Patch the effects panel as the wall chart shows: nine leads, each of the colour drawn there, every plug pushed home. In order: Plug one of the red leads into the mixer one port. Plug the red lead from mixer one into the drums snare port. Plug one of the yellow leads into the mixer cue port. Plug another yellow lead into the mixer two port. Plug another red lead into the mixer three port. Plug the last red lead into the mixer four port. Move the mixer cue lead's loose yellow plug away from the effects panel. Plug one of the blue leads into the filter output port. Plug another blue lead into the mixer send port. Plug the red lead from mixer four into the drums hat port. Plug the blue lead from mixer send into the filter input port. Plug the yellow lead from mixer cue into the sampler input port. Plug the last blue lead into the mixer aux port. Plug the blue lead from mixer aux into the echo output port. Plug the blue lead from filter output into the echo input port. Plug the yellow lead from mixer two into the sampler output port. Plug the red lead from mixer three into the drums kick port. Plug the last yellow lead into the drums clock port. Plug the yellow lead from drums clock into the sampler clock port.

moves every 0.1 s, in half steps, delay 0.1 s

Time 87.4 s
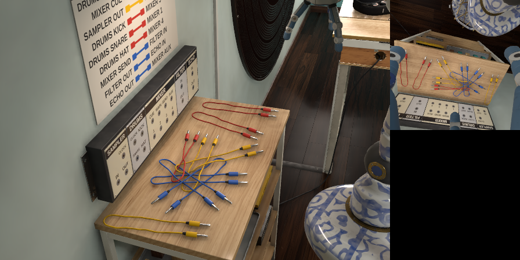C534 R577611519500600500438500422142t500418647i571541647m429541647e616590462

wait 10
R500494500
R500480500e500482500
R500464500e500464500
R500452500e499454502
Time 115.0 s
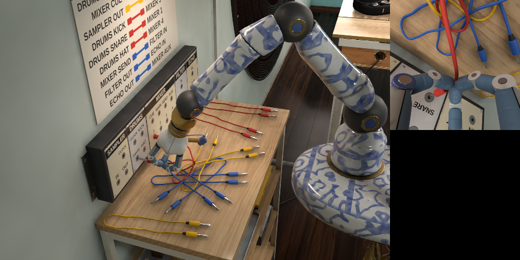C534 R465700503461591515476506403001t500490633i507505632m495503634e554595500

R484500507
R482500508
R479498509
R479500509
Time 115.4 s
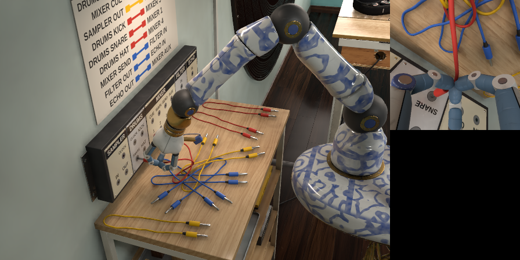C534 R462701505461591515476506403001t500490633i507505632m495503634e552596501

R477500508
R473498510
R475500511
R474500513
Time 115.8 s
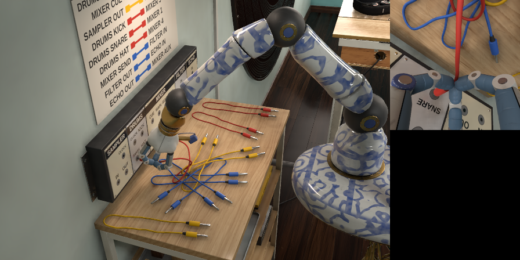C534 R458700506462591515476506403000t500490633i507505632m495504634e550599503

R472502512
R476500509
R479500509
hold
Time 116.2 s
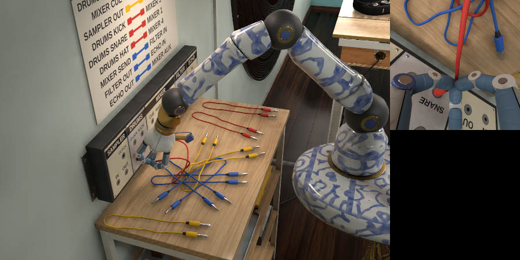C534 R456701507462591515476506403000t500490632i507505632m495504634e548600503

R481500510
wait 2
R490500506t500506496i493495495m509494492
R496500502t500501498i498498497m502498495
R501500503t500495500i505502500m493503498
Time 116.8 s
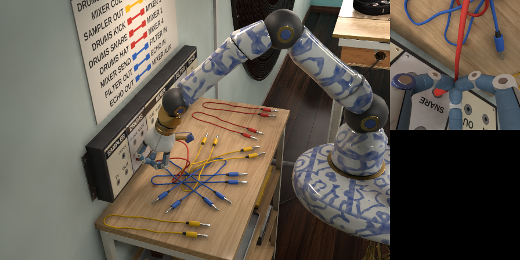C534 R456701507461591515476506403001t500490632i507505632m495504633e548600503

R502498501t500493501i508504501m490505500
R505492498t500493501i508504502m488505501
R511486497i507503502m490504502
R519472495t500499500i503501501m497501501
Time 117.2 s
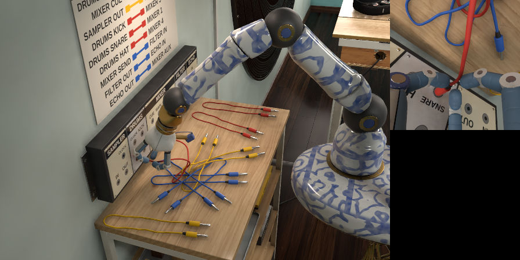C534 R457700507461591515476506403018t500483633i515509632m485509632e549599503

R531462494499504497500i501500500
R559450501498516495500i499500500m502499500
R588444515498528492500
R600452543493546489500
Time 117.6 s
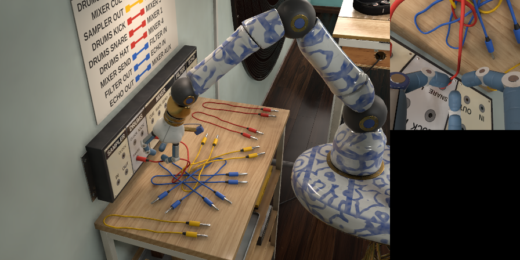C534 R466691507464592517469505405020t500482633i516509633m484509633e556593502

R598468570488562484500
R586484592485572482500
R576492605485576482500
R564502614481578485500
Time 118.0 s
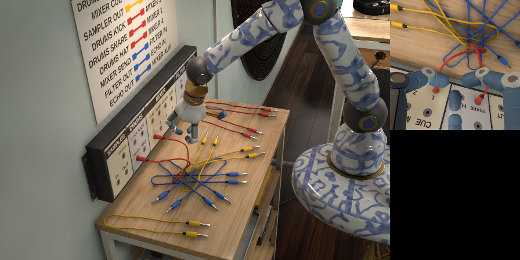C534 R485685522481596521432502426020t500482633i516509633m485509633e568586504

R554512620479580488500
R542522625480578491500
R532530622478576494500
R517540604480570498500
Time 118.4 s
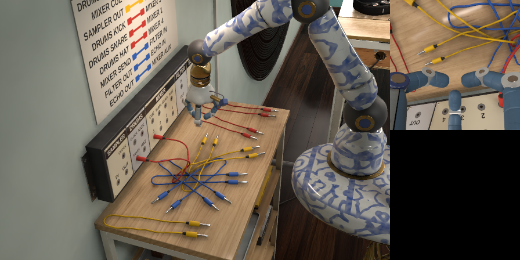C534 R496688546498599512404501473020t500482633i516509633m485509633e566588512

R503546580484560500500
R495540550490542501500
R493528524494526503500
R495514509496512502500
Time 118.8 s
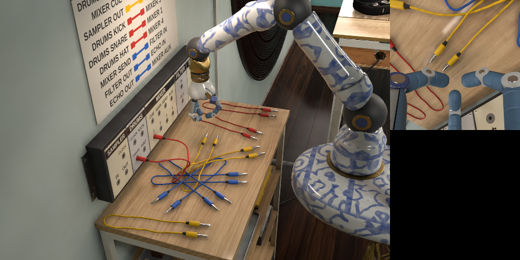C534 R496697561501600501401501511020t500482633i516509633m485509633e558596523

hold
hold
R501498498502500501500
hold
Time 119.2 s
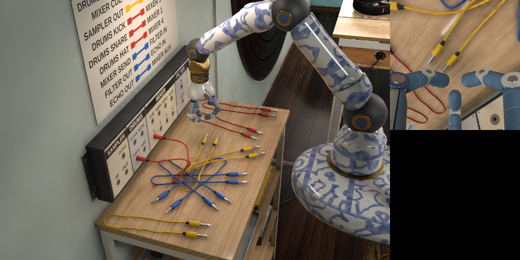C534 R496698561500600500401500515020t500482633i516509633m485509633e557597524

hold
R498514496
R496530491500502500500
R495552485500504500500
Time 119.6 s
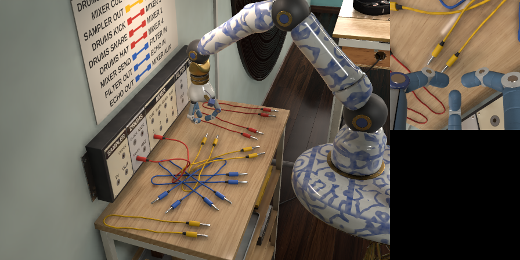C534 R496700560500600500401500515020t500482633i516509633m485509633e557597524

R492566482500506500500
R493576480500506500500
R494576483500506500500
R495566488
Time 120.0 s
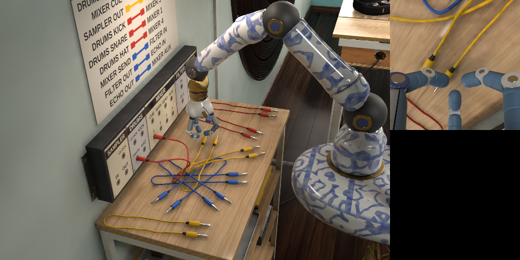C534 R494714557500600500402500519020t500482633i516509633m485509633e552602525

R498552492
R498536495
R499522497
R500510500
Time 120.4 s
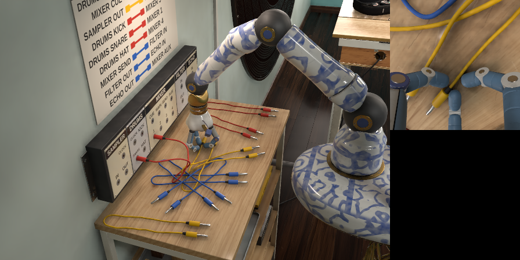C534 R494724555500600500402500520020t500482633i516509633m485509633e547607526

hold
hold
Ri500499500
hold
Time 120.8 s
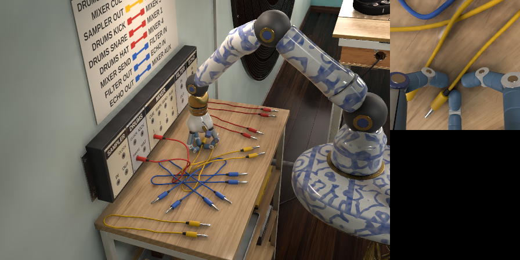C534 R494725555500600500402500520019t500483633i516509633m485509633e547608526

Rt500505500i496497500m504498500
R500502500
Rt500505500i495498500m504497500
Rt500504500i495498500m504497500
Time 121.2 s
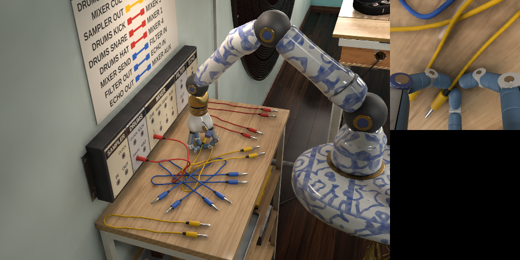C534 R494725555500600500402500520012t500487633i512507633m488507633e547608526

Rt500504500i495498500m504497500
Rt500505500i495497500m505497500
R500502500t500505499i495497499m505497499
R500502500t500500499i495496499m505497499
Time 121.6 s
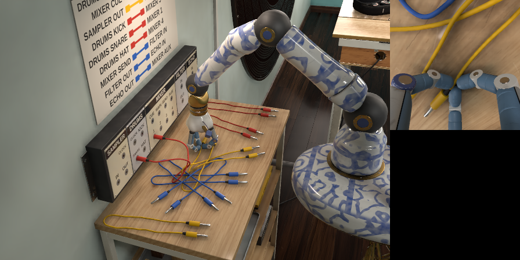C534 R494724555500600500402500520006t500489634i509506634m491506634e547608526

R500500500i499499499m506496499
R500494500
R500482500m506496499
R500468500i498499499m502498498
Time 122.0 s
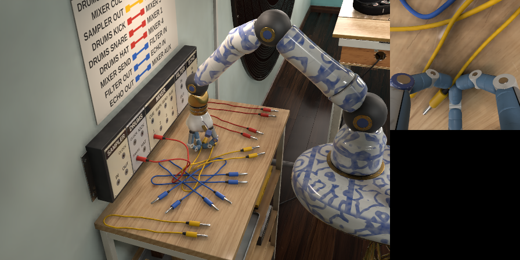C534 R494724555500600500402500520004t500487634i509505634m494504635e547608526

R500462500t500505497i495497496m505497495
R500466500i494496496m506496495
R499476502t500505497
hold
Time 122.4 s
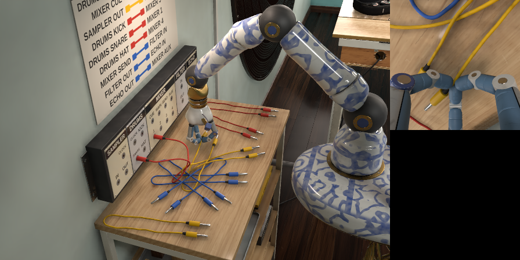C534 R494717555500600500402500520001t500488633i507505633m495504634e550604525

hold
hold
hold
hold
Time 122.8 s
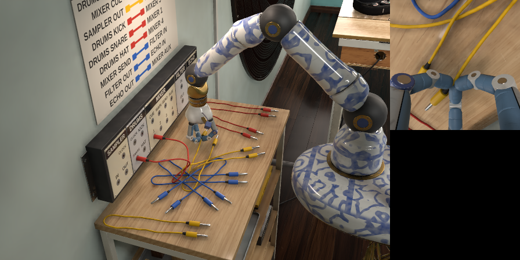C534 R494716555500600500402500520001t500488633i507504633m496503634e550604524

hold
hold
R503490495500496500500
R507478488500488500500
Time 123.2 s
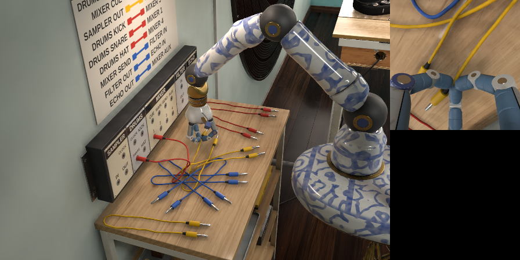C534 R494716555500600500402500520001t500488633i507504633m496503634e550604524

R508458474503470499500
R507442460505450498500
R500430447507430499500t500505497m505496495
R496426442507416499500t500506496i494496496m506496494
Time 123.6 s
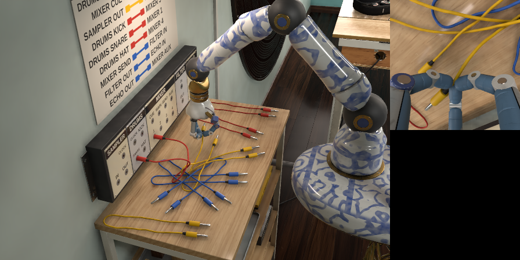C534 R495707549500600503400500493001t500488633i507504633m496503634e555598521

R490428437506410501500i493496495m507495494
R485430437508408502500t500507495i493495494m508494493
R479434435507408504500t500508495i492495493
R469442441507408504500i491494493m509494492
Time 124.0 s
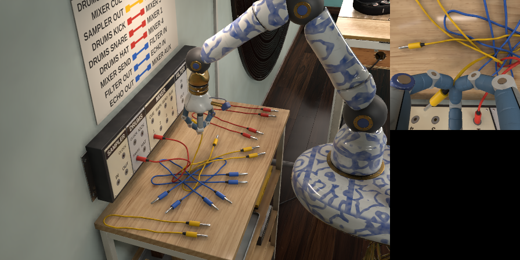C534 R493692536495600507425501434000t500489633i507505632m496503633e564590516

R458466465504420505500
R450488490502436504500
R457502503501458503500e477516512
R473506508501476503500e483510506
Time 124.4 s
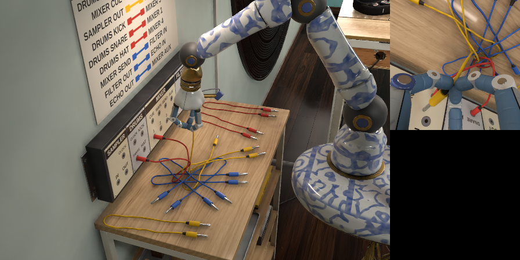C534 R484686530488599506469502405000t500489633i506505632m496503633e565589516

hold
R496500502499498502500
hold
R500500500
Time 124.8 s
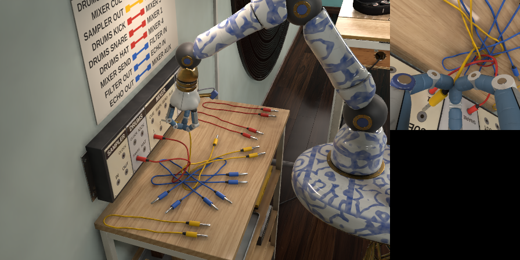C534 R481686531487599505475502403000t500489633i506505632m496503633e563590516

hold
R500498500500498500500
R495498502
R490500501499496497500
R485500503498494495500
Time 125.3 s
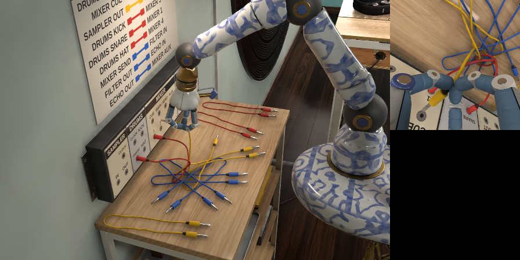C534 R481686531487599505476502403000t500489633i506505632m496503633e562591517

R479500504498492495500
R476500505500494496500
R479500504
R481498505
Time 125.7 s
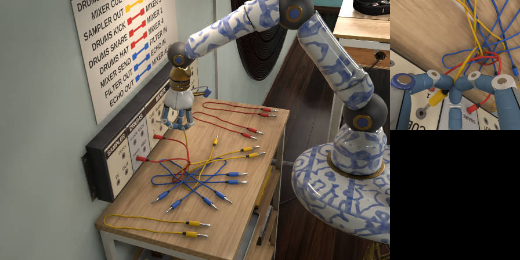C534 R477686531490599504481502402000t500489633i506505632m496503633e558594518

R483498506501498503500
R482500508502494505500
R481500510504492509500
R479500509506490510500
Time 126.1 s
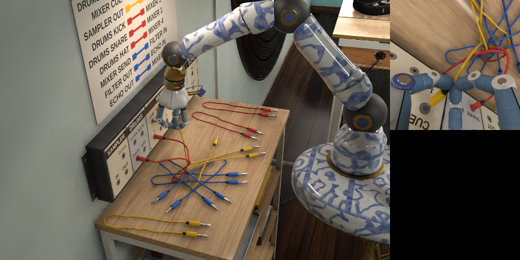C534 R473686533489599504483502402000t500489633i506505632m496503633e556596519

R478498510506492510500
R475500511503496506500
R475500511
R471500511
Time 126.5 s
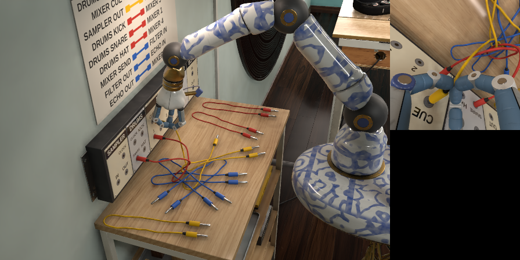C534 R470686534483598506487504401000t500489633i507505632m496504633e555597519

R473500510
R479500509
R479500509
R479500509
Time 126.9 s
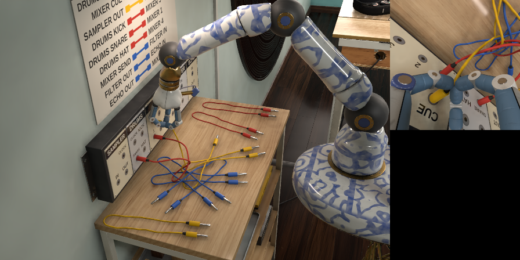C534 R467687535483598507487504401000t500490633i507505632m497504633e553599520

hold
hold
hold
R491500504t500506496i490494494m505493493
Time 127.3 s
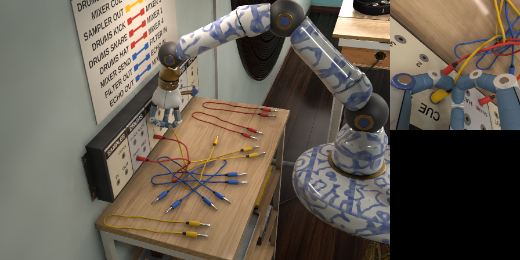C534 R467686536483598507487504401002t500490632i509505632m499506633e553599520

R497500501t500501498i496498497m498498497
R498500499t500495500i504502500m490503500
R498500499t500493500i506503500m487504500
R503494499t500493501i507503501m488503501
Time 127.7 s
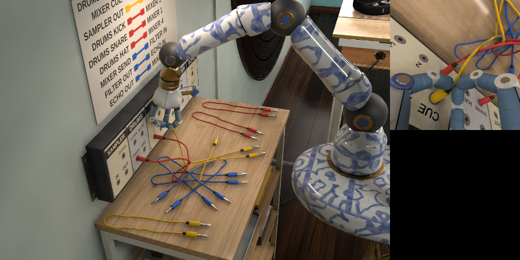C534 R467686535482598507487505401005t500488632i510506632m495507632e554598520

R511486497t500497501i505502501m493501501
R517478494t500499500m498500500
R523472492500502500500i501501500
R541470489498514499500i499500500
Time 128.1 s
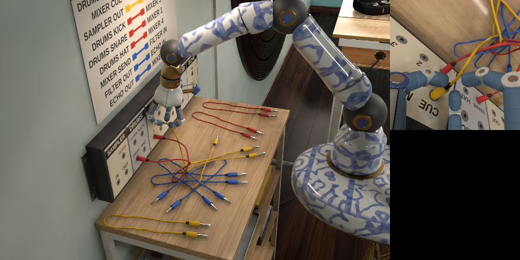C534 R468684535482598507487505401021t500482633i516509633m484509633e555596519

R564470484499530497500
R579480483498554495500
R584492486497574494500t500501500
R585502493494590494500
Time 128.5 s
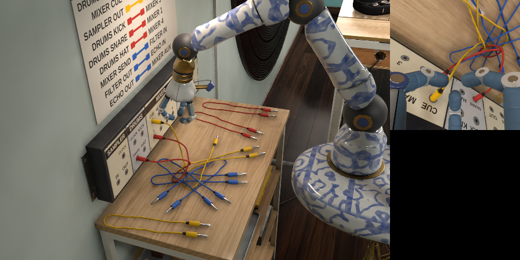C534 R480679532485598510467504406020t500482632i516509633m485509632e565589514

R587510497494598494500
R587516501494602494500
R585520505493602496500
R585524509492602498500
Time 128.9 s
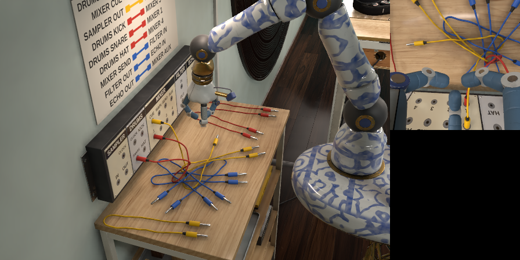C534 R498680531495599512415502447019t500483632i516509633m485509632e573583509

R584526511491602500500
R583528512491602500500
R582532514493600501500
R578534517494600503500
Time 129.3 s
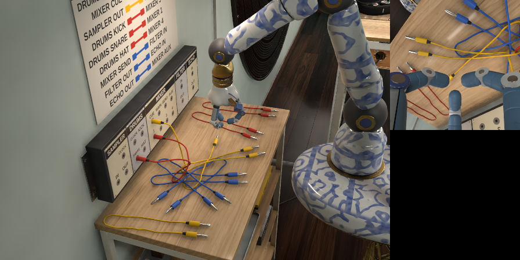C534 R516686533502600507401501517019t500483632i516509633m485509632e580581507

R574536519495598504500
R564536518495590504500
R549534514498578503500
R532526509499556502500
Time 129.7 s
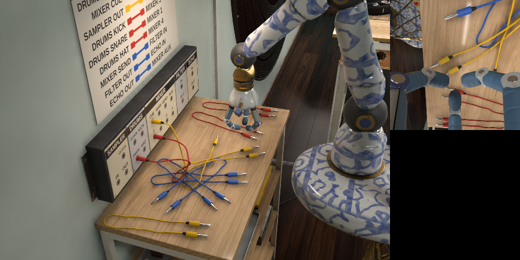C534 R531694537501600501435500576019t500483632i516509633m485509632e585579507

R518518505499534502500
R508508502499516502500
R502502501
hold
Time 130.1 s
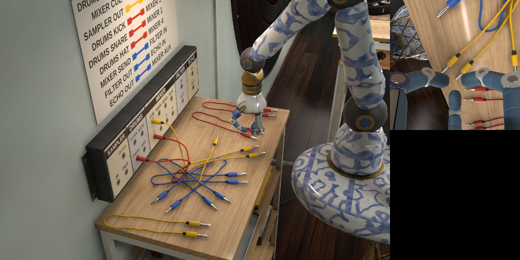C534 R535698538500600500460500592019t500483632i516509633m485509632e585579508

hold
R500500500
R500502500
R496512500500502500500
R490528501500504500500
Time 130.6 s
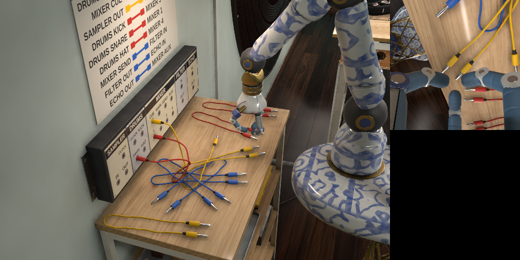C534 R535698538500600500460500592019t500483632i516509633m485509632e585579508

R485550503500508500500
R481568501500510500500
R481578501502510501500
R483576502502510501500
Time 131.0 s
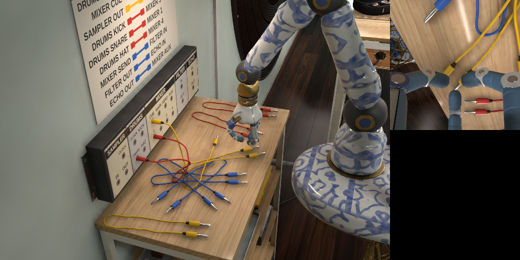C534 R531710538500600499466501594019t500483632i516509633m485509632e576582511

R487566502
R493554501
R498538499
R500522500
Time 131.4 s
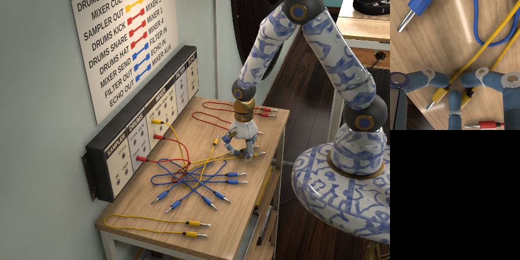C534 R529723539500600500469500595019t500483632i516509633m485509632e563590515

R500508500500502500500
R500502500
hold
hold
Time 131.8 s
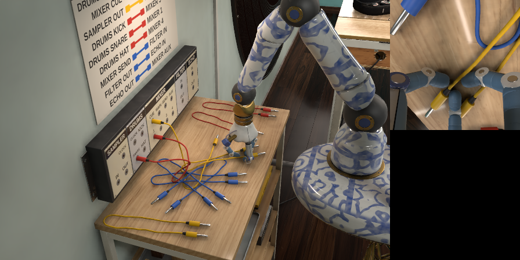C534 R529725539500600500470500595019t500483632i516509633m485509632e561591516

hold
hold
hold
hold
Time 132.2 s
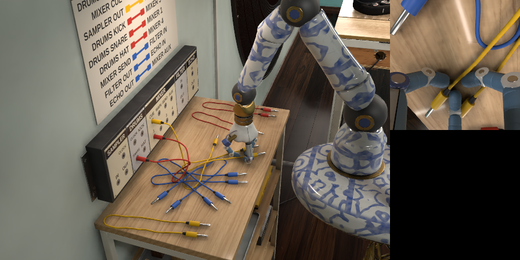C534 R529725539500600500470500595019t500483632i516509633m485509632e561591516

hold
Rt500504500i495497500m504498500
R500502500
Rt500504500i495497500m504498500
Rt500504500i496497500m504497500
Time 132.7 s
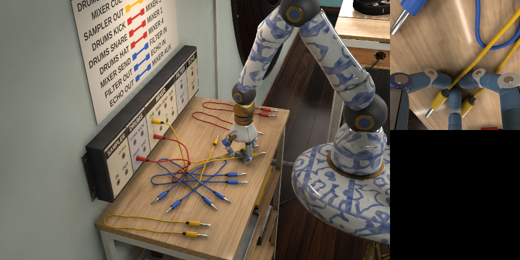C534 R529725539500600500470500595012t500486632i512507633m488507632e561591516

R500500500t500504500i496497500m504497500
Rt500504500i495497500m504497500
Rt500505500m505497500
R500500500t500500499i495497499m505497499
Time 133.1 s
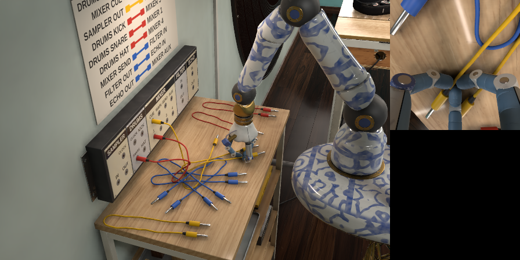C534 R529725539500600500470500595006t500489634i509505634m491506634e561591516

R500496500i499499499m506496499
R500488500m506496498
R502472501m505496499
R500462500t500503498i497498498m502498497
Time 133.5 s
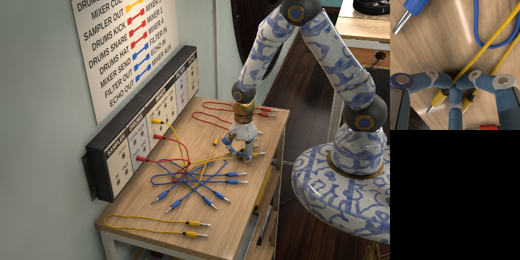C534 R529723539500600500470500595004t500487634i508505634m495504634e562591516

R500464500t500505497i494496496m505497495
R500474500m505497495
R500486500
hold
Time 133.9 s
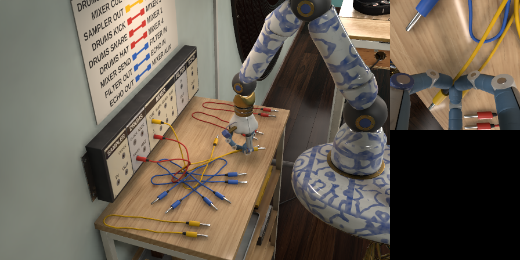C534 R529717539500600500470500595001t500488633i507504633m496503633e567587513

hold
hold
R494496503500496500500
R486492504500490500500
R474488506501474498500
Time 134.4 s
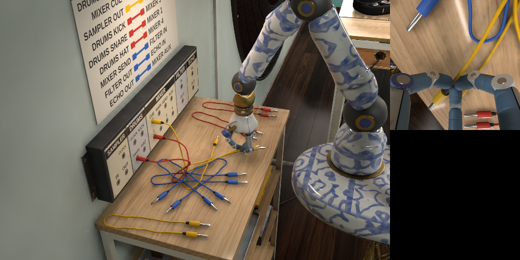C534 R529716539500600500469500595001t500488633i507504633m496503633e567587513

R464482507502456497500
R453474506502432497500
R451470502502416497500t500505497i494497496m505496495
R450468499505408496500m506496495
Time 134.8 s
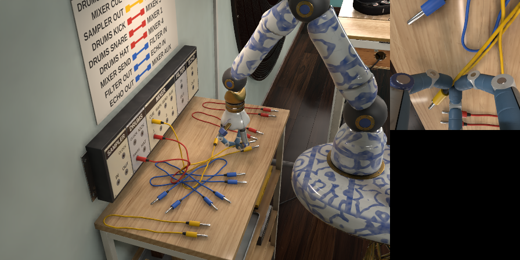C534 R522712540502600501442500581001t500488633i507504633m496503633e566588513

R452468496505406496500t500506496i493496495m507495494
R451466493506406497500t500507496i492495494m508495493
R451468493505406498500t500507495i491495493m509494492
R449470492507406499500
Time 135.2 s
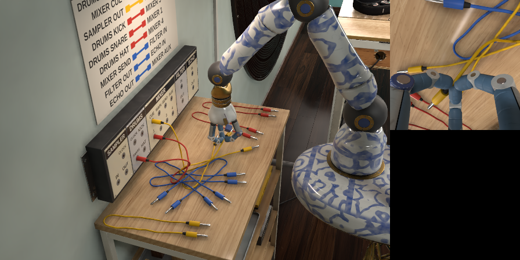C534 R512705540502600507404500528001t500488633i507504632m496503633e566588514

R450474495506406501500t500507495
R448480498505406503500
R445488503507404504500
R445496508507404504500
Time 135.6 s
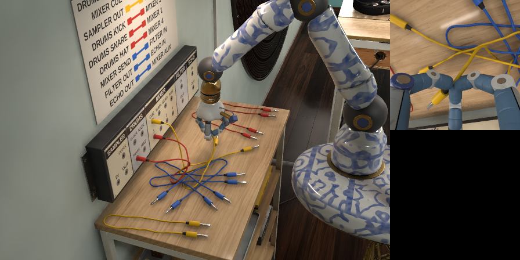C534 R501700538496599511408500461000t500488633i507504632m496503633e566588516

R447502512504410505500
R454506515503422506500
R463508516502438505500
R475506511502460504500
